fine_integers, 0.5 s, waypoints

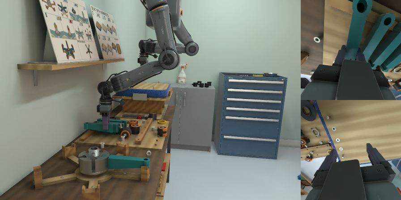R 170 -330 312, 0 0 -100, 0 -100 0, 94. L 270 244 74, 1 0 -100, 13 -99 0, 33. Base. Camera -146 1479 474, 14 -97 -19, -99 -15 3
17006,-32986,31182,-31410,-1,10,9400,26970,24391,7403,-31339,-2112,-105,3331,0,0,0

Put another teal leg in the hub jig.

17013,-32971,31181,-31411,-2,7,9400,27165,30543,15165,-31426,227,-138,17,0,2,1
